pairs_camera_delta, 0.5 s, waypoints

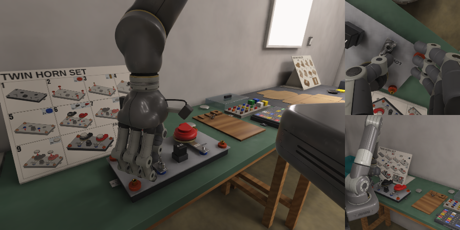R -59 111 423, -1 94 33, -41 30 -86, 37, tips 0 -30 176, 30 30 178, 0 31 178, -30 30 178. Camera 327, 0 -93 -36

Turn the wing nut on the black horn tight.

position x=+26 y=+13 z=-32 rotation rx=+0.0 ry=-5.6 rz=-1.7 grip=+3 thumb thumb_x=+0 thumb_y=-4 thumb_z=+0 index index_x=+0 index_y=+0 index_z=+0 middle middle_x=+0 middle_y=+1 middle_z=+0 ring ring_x=+0 ring_y=+0 ring_z=+0
